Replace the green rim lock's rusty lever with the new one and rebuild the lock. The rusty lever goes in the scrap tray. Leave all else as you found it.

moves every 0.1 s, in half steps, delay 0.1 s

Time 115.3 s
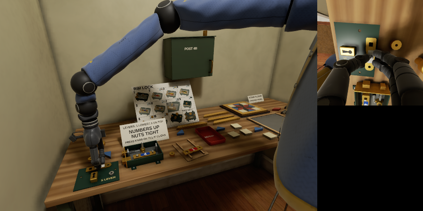C519 R428611388502600494472507596006t500488676i515516677m485516677e512464430

Rt500500498i500497499m500497499
Rt500492501i500502501m500502501
Rt500491501i500503501m500503501
Rm500504501
Rt500498500i500503501m500504501
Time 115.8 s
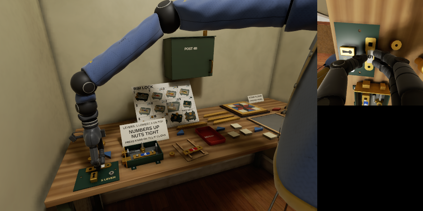C519 R428611388502600494472507596014t500480677i515517678m485517678e512464430

Ri500501500
R500496498
R500482498
R502464498m500501500
R506434499m500499500
R516414503
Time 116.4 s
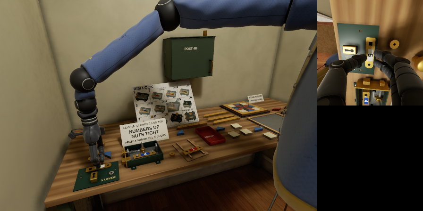C519 R428606388502600494472507596017t500480676i515519678m485520678e512462431

R545406512
R580416519
R607446526
R623476531
R629494532e577478573
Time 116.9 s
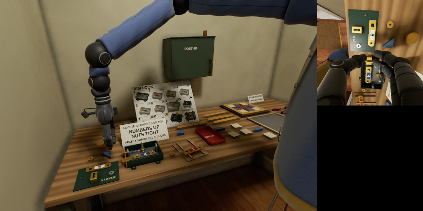C519 R446587393501600494472506596017t500480676i515519678m485519678e525445443

R627502531e576482567
R621522529500500498500
R605544525
R566562514
R526572504
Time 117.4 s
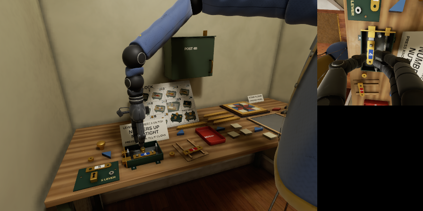C519 R476593401501600494472506596017t500480676i515519678m485519678e544443461

R506560497
R500540498
R502528498
R502524498
R502514498
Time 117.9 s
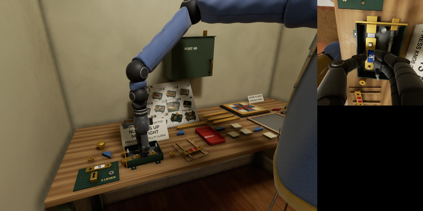C519 R478606402502600494472507596017t500480676i515519678m485519678e543453462

hold
Ri500499500
R500500496
hold
R500498496
R500496496t500501500
Rm500499499
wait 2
